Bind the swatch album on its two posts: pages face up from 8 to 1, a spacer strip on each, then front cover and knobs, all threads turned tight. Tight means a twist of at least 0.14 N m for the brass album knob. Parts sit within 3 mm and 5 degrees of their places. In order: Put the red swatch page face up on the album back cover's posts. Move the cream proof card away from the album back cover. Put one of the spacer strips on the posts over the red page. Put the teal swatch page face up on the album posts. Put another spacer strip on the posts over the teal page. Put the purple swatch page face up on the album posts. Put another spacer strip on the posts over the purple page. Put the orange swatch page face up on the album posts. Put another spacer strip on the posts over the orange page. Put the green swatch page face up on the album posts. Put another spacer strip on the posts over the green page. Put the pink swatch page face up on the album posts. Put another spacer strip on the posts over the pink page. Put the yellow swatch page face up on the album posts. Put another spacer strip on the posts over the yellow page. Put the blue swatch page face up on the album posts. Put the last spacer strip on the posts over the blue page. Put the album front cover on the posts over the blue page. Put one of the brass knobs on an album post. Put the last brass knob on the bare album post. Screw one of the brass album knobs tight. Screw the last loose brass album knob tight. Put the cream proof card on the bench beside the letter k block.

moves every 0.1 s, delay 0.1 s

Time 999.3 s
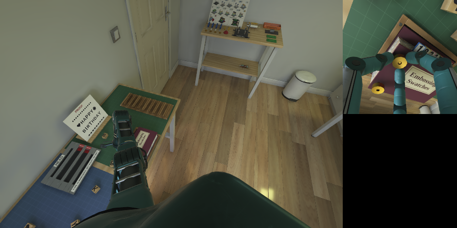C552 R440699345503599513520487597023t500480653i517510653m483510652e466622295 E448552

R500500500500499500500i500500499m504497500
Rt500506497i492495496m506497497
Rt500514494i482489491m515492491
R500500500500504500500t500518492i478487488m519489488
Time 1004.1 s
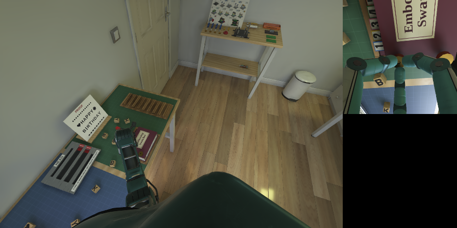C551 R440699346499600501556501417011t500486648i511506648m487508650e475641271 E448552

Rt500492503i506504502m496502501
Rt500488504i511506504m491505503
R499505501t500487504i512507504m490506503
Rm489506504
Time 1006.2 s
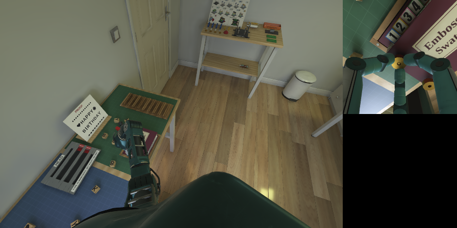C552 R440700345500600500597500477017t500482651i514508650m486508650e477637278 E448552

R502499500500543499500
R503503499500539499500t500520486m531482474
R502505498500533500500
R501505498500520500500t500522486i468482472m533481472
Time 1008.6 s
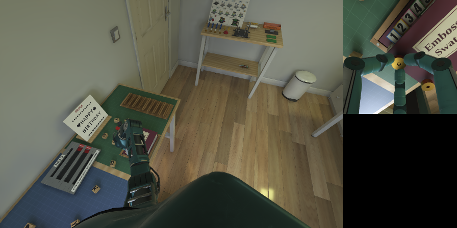C552 R439700345500600500599500487018t500481650i513508650m485509650e476636280 E448552

R499500500t500523488i474485482m528484480
R499504500500510500500t500517490i476486482
R499504500499526500500t500518489i475486481
R499504500500539500500t500519489i474485480m528484479
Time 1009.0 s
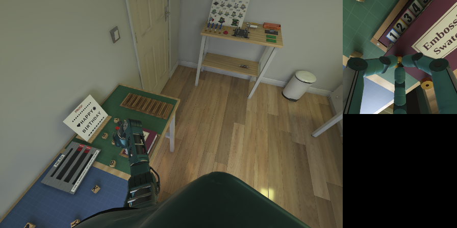C551 R439699346500600500598500482011t500487649i511506649m487508650e476637280 E448552

R499505500500544499500t500520488i474485479m528484478
R499505500500542500500t500521487i473484478m529483477
R499506500500537500500i472484476m529483476
R498506501500528500500t500522486i472484475m530483475
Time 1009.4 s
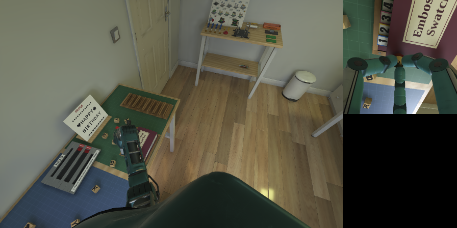C551 R439698346500600500575500434011t500486649i510506649m487507650e476640273 E448552

Rt500523485i471483474m531482474
R498505502500506500500t500520488i474485478m528484478
Rt500508496i487492491m515491491
Rt500493502i505503501m498501501
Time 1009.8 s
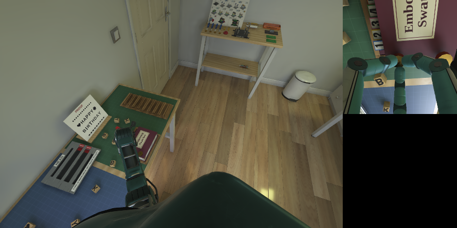C551 R439698346500600500558500418011t500486649i511506649m487508650e475641271 E448552

Rt500488504i512507503m491505503
R499505502500502499500t500486504i514508504m489506503
Rt500485505i510506503m488507504
Rt500495501i504502501
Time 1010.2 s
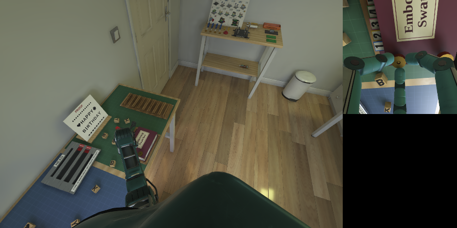C551 R439699346500600500556500417027t500477652i519511652m482510651e475641271 E448552

Rt500501500m499501500
Ri499500500
R500496499m502499499
R500493500
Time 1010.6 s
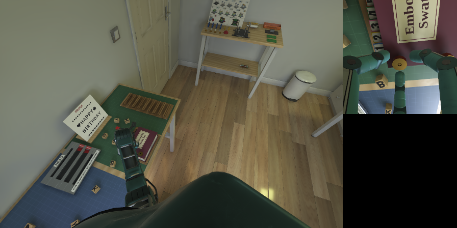C551 R439700346500600500556500417037t500473653i523513653m476514653e475641270 E448552

R500488500
R500483500
R507484502497496498500
R521490506492488494500
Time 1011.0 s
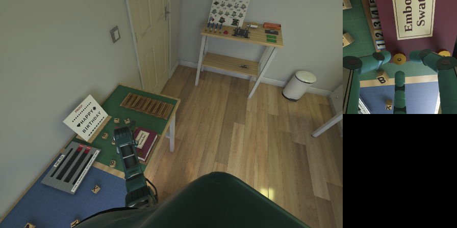C552 R440695345500600500556500417036t500474653i522513653m477513652e476641270 E448552

R524496507491486493500
R514499504
R504501501498498499500
hold
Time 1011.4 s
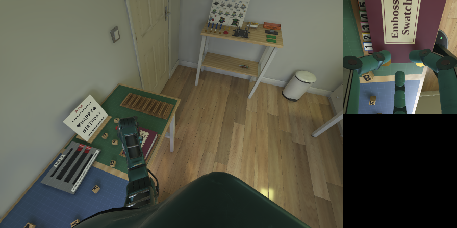C552 R447692347508599492567488426035t500474653i522513653m477513652e476638277 E448552

hold
B496500500
R500500500 B484500500
B471500500
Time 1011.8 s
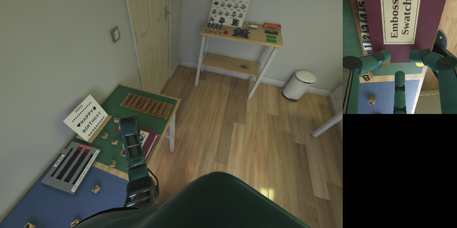C551 R447692347508599491567488426035t500474653i522513653m477513652e476638277 E448552

B465500500
B472500500
hold
hold
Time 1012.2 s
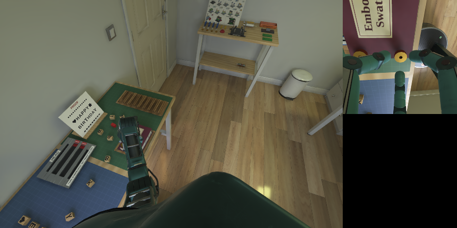C551 R446692348508599491567488426035t500474653i522513653m477513652e474638278 E448552

hold
hold
hold
hold
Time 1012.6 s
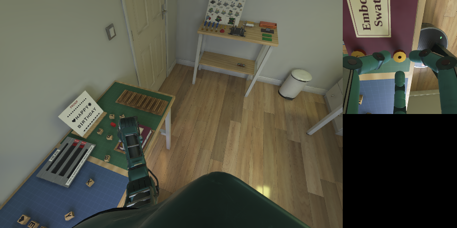C552 R448693346509599491567487426035t500474653i522513653m477513652e478638275 E448552

hold
hold
hold
hold
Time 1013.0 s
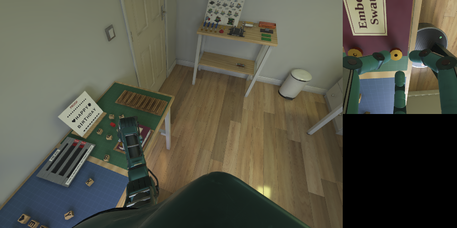C551 R446692348508599491567488426035t500474653i522513653m477513652e474638278 E448552

R499500501500496500500
R501498499500477500500
R501498498500456499500
R499503500500444499500
